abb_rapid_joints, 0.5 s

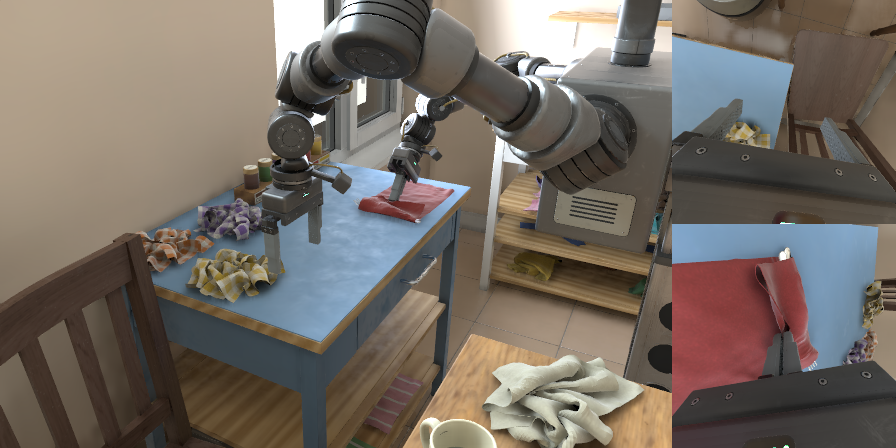R joints 83 42 -104 89 -37 26 -35, 560 -165 784, -1 71 -71, 4 71 71, 2. L joints -40 134 27 112 -57 22 144, 468 426 922, 0 0 -100, 0 100 0, 110. Torso joints 630. Base. Camera -41 1144 1385, 46 -78 -43, -86 -51 -1
T_ROB_R: MoveAbsJ [83.2,42.0,-104.0,89.0,-37.2,25.8,-34.7], vmax, fine, tool0;
T_ROB_R: g_MoveTo 1.8;
T_ROB_L: MoveAbsJ [-39.9,134.4,26.5,111.7,-57.0,22.1,143.7], vmax, fine, tool0;
T_ROB_L: g_MoveTo 110.0;
Set_torso [629.9];
Set_base [0.0,0.0,0.0];

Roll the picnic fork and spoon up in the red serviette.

T_ROB_R: MoveAbsJ [82.9,43.0,-104.4,88.1,-37.2,26.9,-36.3], vmax, fine, tool0;
T_ROB_R: g_MoveTo 0.6;
